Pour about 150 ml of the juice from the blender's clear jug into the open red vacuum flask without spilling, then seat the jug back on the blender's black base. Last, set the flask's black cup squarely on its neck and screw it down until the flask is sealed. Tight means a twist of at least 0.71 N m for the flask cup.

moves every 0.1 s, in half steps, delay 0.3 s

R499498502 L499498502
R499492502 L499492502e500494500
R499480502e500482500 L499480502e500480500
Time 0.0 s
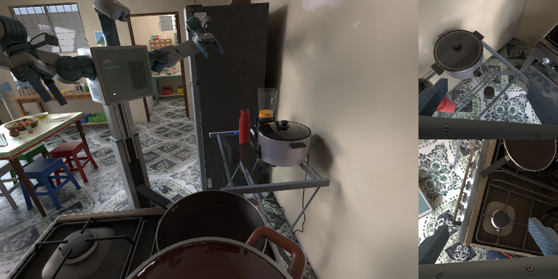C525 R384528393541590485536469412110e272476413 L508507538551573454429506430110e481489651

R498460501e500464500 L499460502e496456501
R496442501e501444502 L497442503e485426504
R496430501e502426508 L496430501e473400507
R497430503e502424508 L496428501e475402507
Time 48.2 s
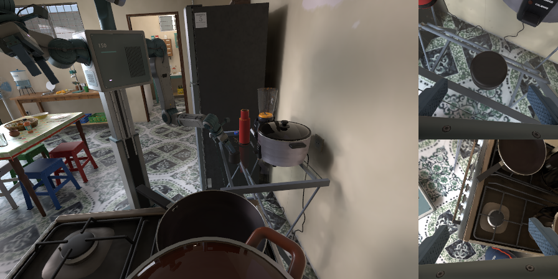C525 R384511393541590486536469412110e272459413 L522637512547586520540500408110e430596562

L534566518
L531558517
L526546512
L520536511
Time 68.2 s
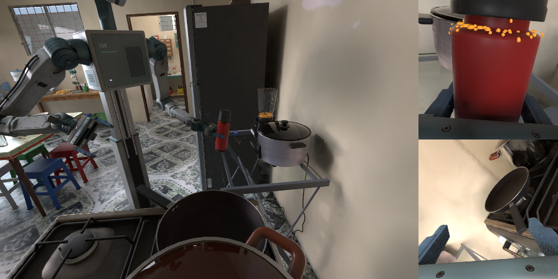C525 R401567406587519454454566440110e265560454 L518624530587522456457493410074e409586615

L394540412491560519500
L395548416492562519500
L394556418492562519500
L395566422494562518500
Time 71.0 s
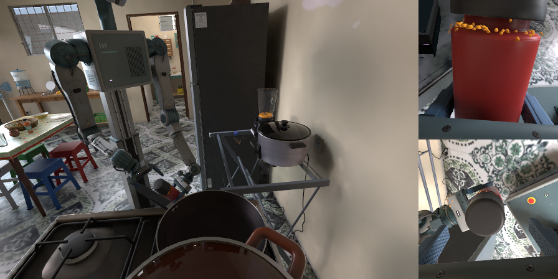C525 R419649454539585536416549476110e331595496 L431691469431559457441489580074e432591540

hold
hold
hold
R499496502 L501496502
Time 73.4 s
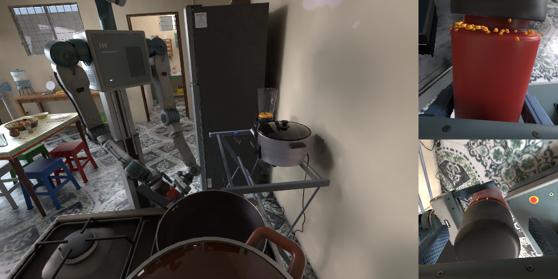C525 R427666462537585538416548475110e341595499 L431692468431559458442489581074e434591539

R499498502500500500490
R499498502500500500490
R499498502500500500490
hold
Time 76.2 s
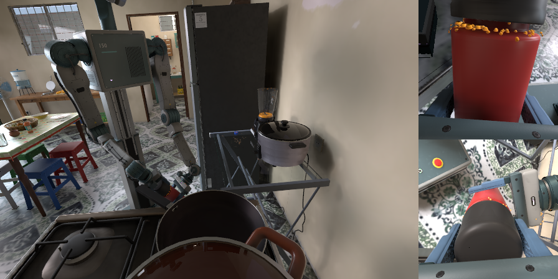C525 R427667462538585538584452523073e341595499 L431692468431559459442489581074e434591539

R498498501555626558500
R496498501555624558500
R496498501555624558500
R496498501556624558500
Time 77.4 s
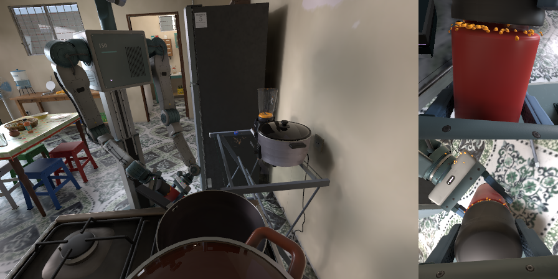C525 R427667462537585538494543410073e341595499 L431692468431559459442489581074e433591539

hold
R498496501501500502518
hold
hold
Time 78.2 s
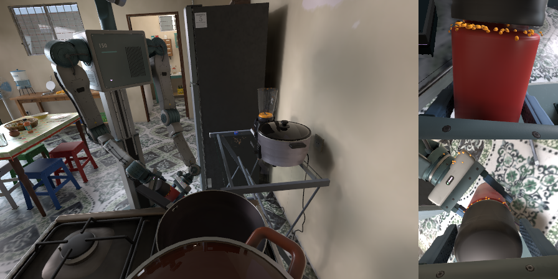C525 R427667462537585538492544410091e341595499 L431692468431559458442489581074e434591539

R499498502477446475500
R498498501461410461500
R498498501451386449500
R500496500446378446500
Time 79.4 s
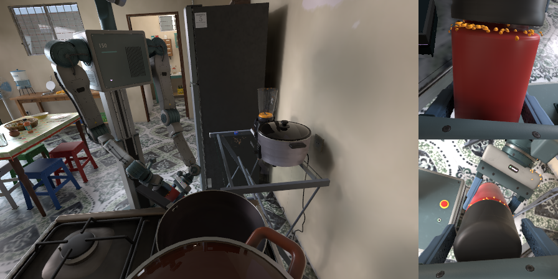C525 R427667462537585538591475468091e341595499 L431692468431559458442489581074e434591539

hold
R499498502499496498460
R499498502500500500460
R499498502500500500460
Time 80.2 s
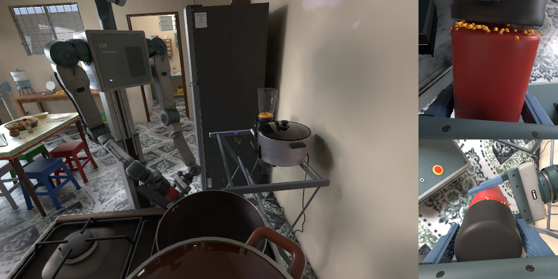C525 R427667462537585538586454521073e341595499 L431692468431559458442489581074e434591539

R498498501520548522500
R498498501534580535500
R500498500545602544500
R500498500540596541500
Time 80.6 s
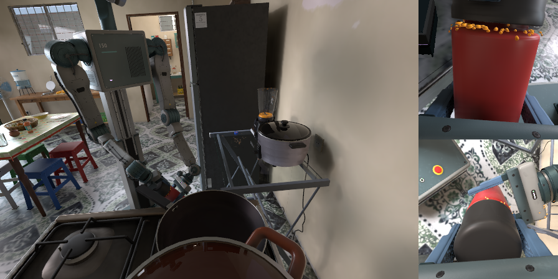C525 R427667462537585538587454520072e341595499 L431692468431559458442489581074e434591539

R500496500527566530500
hold
R500496500503514505500
hold
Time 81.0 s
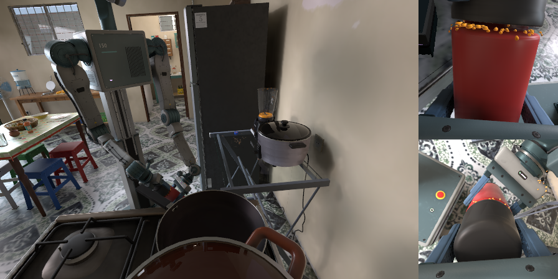C525 R427667462537585538592474470072e341595499 L431692468431559459442489581074e434591539

R498498501
hold
hold
R498498501503512505500
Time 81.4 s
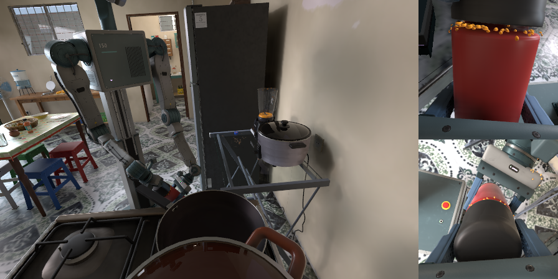C525 R427667462536585539588482457072e342595499 L431692468430559460444489582074e435590538

R500498500506520509500
R500498500509528512500
R500498500509530512500 L502496499499496496500
R498498501509524510500
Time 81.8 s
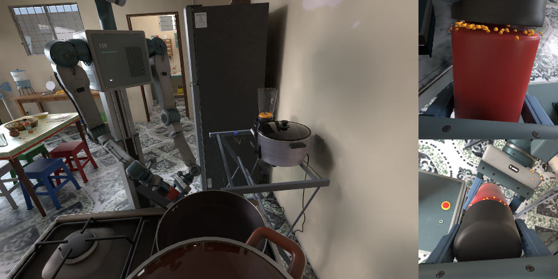C525 R427667462536585539588482456072e342595499 L431692468430559460444489582074e434590538

hold
L500498500
R500498500 L500498500
hold
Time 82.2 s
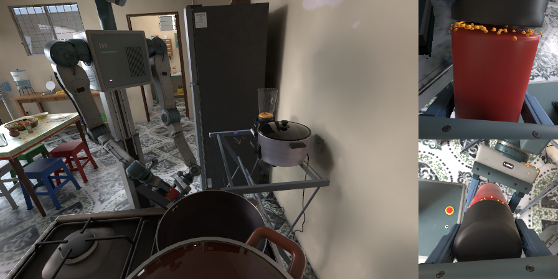C525 R427667462536585539583489446072e342595499 L431691468430559460444489582074e434590538

hold
R500498500501510502500
R500496500503516505500
R500496500506520507500
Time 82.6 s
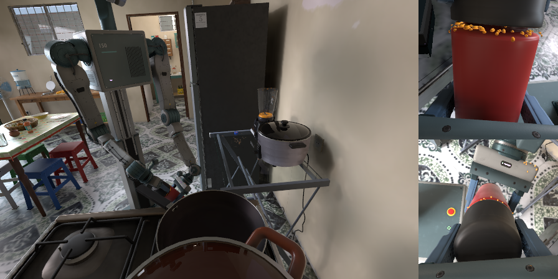C525 R427667462536585539582491444072e342595498 L431692469430560460444489582074e434590538

R500498500506520507500
hold
R498498499503514503500
hold
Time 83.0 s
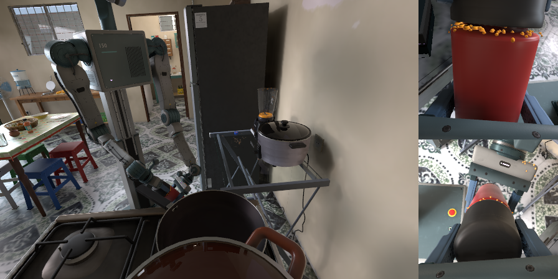C525 R427667462536585539581493441072e342595499 L431692469430560461444489582074e434590538

hold
hold
R500498500
R500498500501506502537
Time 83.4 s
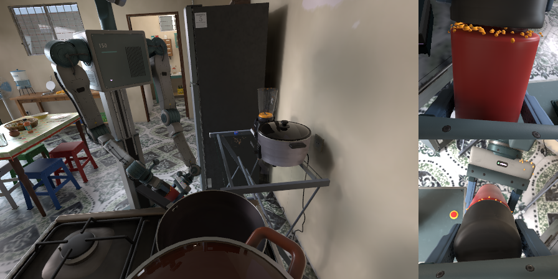C525 R427667462536585539578495438072e342595498 L431692469430560461444488582074e434590538

hold
hold
hold
hold
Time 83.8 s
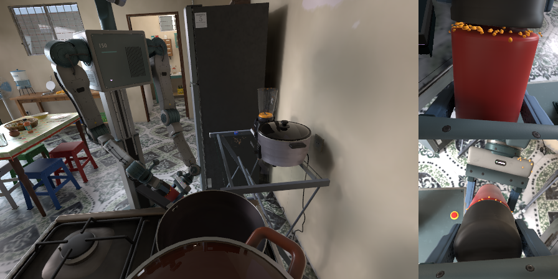C525 R427667462536585539577496437072e342595498 L431692468430559460443489582074e434591539

hold
hold
hold
R495490497
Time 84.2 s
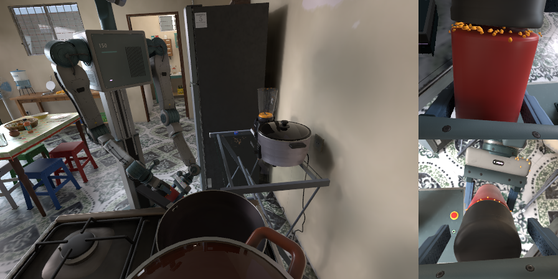C525 R427667462536585539577496436109e342595498 L431692468431560458442490581074e433591540

R490476492
R479458483
R471440475
R458432466 L502492501501496502500
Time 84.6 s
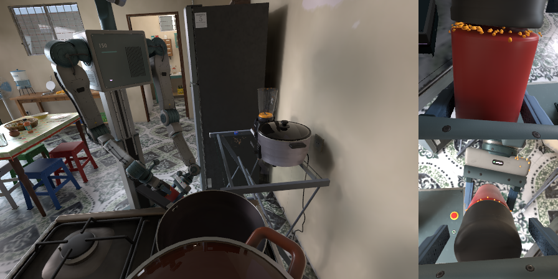C525 R427667462536585538576497435109e342595499 L431692468431560458442490581074e433591540

R444434459 L509486504500486506500
R428448455 L520478505501472512500
R417464452 L531468508500460516500
R414478454 L542460512499450521500
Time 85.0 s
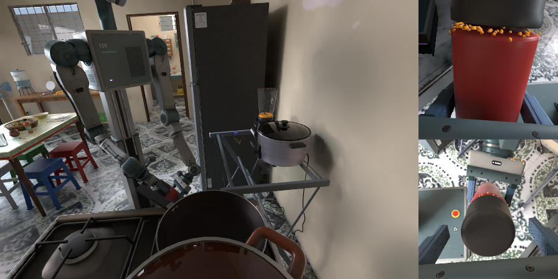C525 R423659458536585538576496435109e337596497 L431692468431559458442490581074e433591540

R421488461 L550452518496444526500
R440492470 L558444524494438526500
R465496484 L566436530493438527500
L572426537490436525500
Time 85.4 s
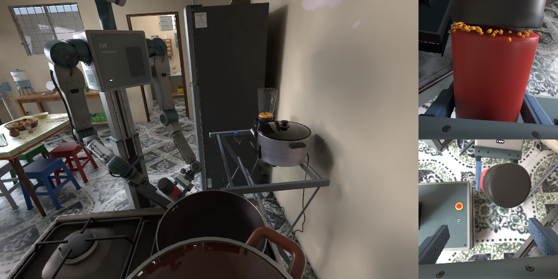C525 R412653451536585538576496435109e325595490 L435688469436555446429484569074e429594547

L578416544489436521500
L580406553487436520500
L584396559486434516500
L587390564486434510500
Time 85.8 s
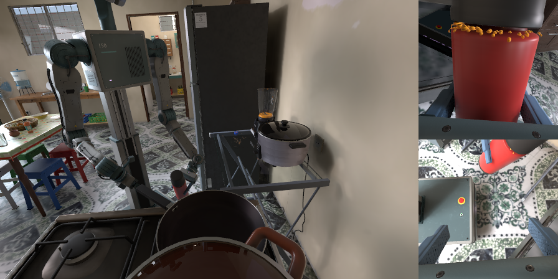C525 R404652447536585538576496435109e317594486 L445679473450544425413474542074e423596562

L592384569487434505500
L597382572488432501500
L600384575489432497500
L603388578494432491500
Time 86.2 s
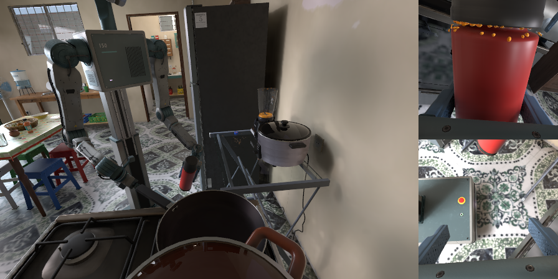C525 R404652447536585538576497435109e317594486 L458665481476535409406467512074e414596581

L606396580496432486500
L609404583499432482500
L612412586501432479500
L613420590505432478500
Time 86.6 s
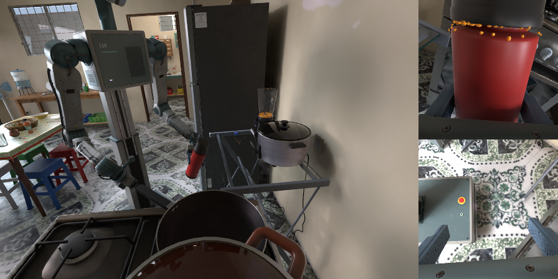C525 R404652447536585538576496435109e317594486 L474647493511530405408467479074e407592599

L613428592507432478500
L612438597509434479500
L613448601511434479500
L613460607511434480500
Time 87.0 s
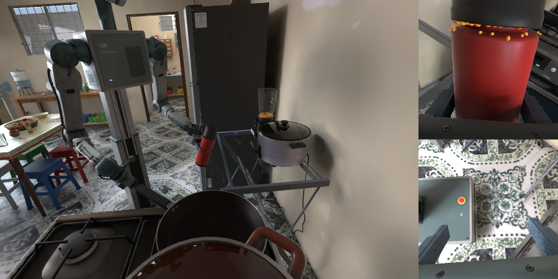C525 R404652447536585538576496435109e317594486 L491634506546528416419476447074e404587611

L611470609514432482500
L610476614514432482500
L607480617514432482500
L605486617512432484500
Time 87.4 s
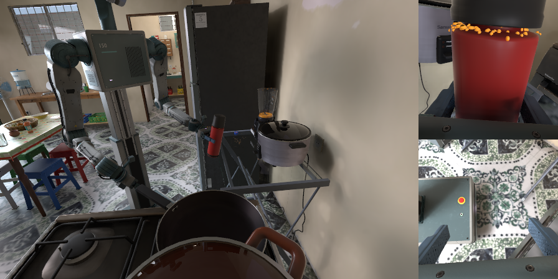C525 R404652447536585538576496435109e317594486 L509625521575525439440487421074e406585616

L606490619512430484500
L604496620511430487500
L602500620509430487500
L599502619508430490500
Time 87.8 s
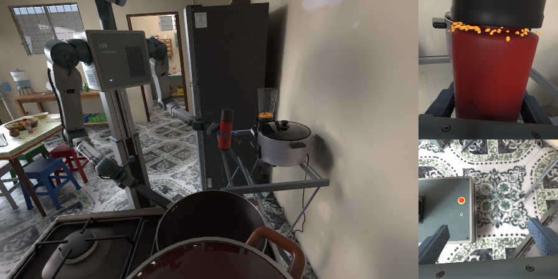C525 R404652447536585538576496435109e317594486 L526623539594520471471496404074e413586616

L599504617506430490500
L592508612504432491500
L583512604502436491500
L568518587500446494500
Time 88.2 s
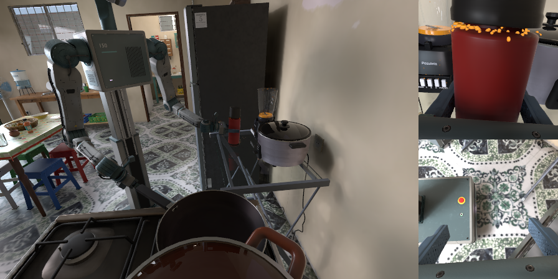C525 R404652447536585538576496435109e317594486 L543624557599515508508501400074e425588611

L553524567501458496500
L533528545501470498500
L517528525
L505524511
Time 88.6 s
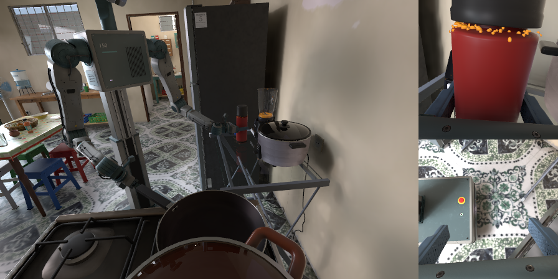C525 R405652447536585538576497435109e317594486 L557627574591511541541501409074e439590603

L501518502
L498510501499500498500
hold
hold
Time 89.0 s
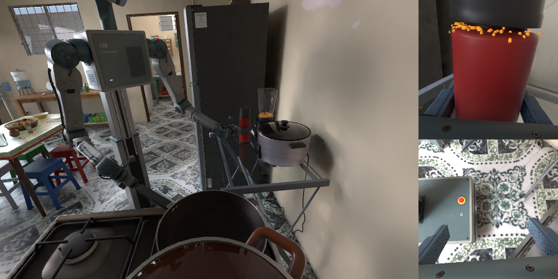C525 R405652447536585538576497435109e317594486 L561632580585510553553501415074e446590597

hold
hold
L498502501500500500537
hold
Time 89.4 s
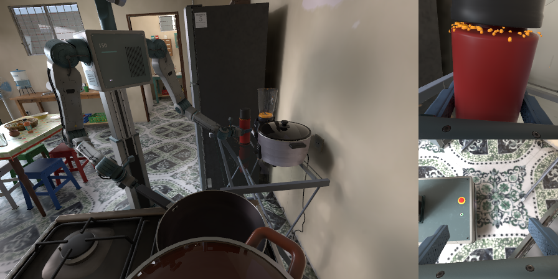C525 R404652447536585538576496435109e317594486 L561633580585509552553500415074e446590596

hold
hold
hold
hold
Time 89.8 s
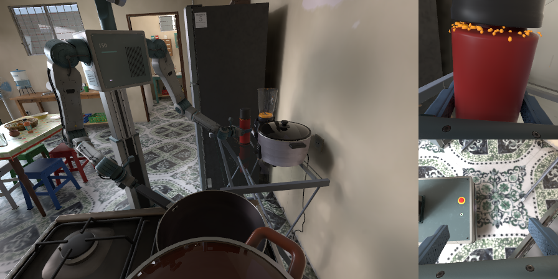C525 R404652447536585538576496435109e317594486 L562633580585509552552501415074e446590596

hold
hold
L491496496
L481496491
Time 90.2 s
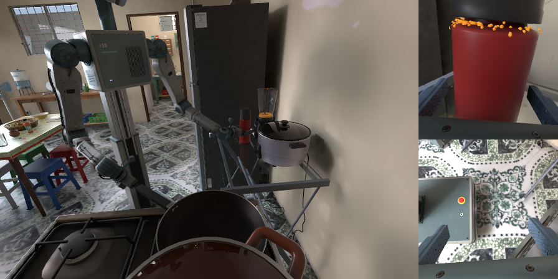C525 R404652447536585538576496435109e317594486 L562634580585509552553501415110e446590595

L468496481
L454496473
L441492464
L432486460
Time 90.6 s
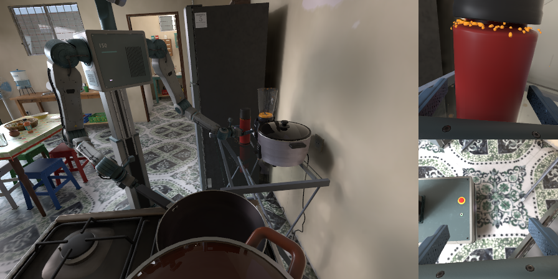C525 R404652447536585538576496435109e317594486 L561634579585509552553501415110e445590595

L424478456
L424470454
L427466457
L436466463
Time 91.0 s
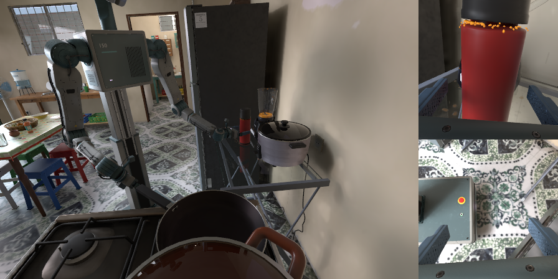C525 R404652447536585538576496435109e317594486 L553633574585509552553501415110e439592594

L452472473
hold
hold
hold
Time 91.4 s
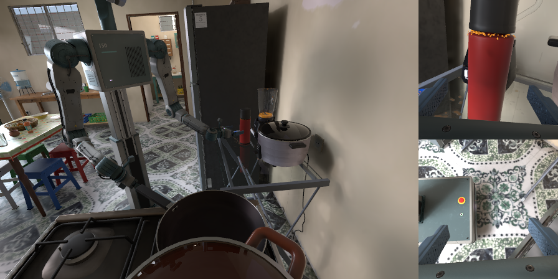C525 R404652447536585538576496435109e317594486 L541629567585510552552501415110e429594593

L498498501
hold
hold
hold
